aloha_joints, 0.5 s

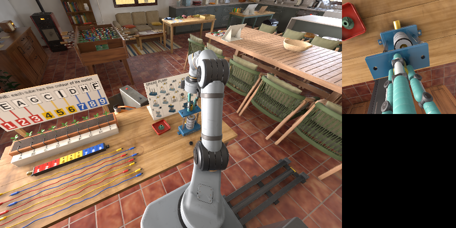R joints 43 -20 27 85 -23 81 -76, 534 -256 236, -1 1 -100, 50 -87 -1, 27. Torso joints 790. Camera 15 132 807, 64 -31 -70, -44 -90 0
[0.746, -0.348, 0.472, 1.482, -0.400, 1.420, -1.328, 0.21, 0.790]

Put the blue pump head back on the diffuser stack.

[0.762, -0.331, 0.529, 1.465, -0.383, 1.358, -1.335, 0.10, 0.790]
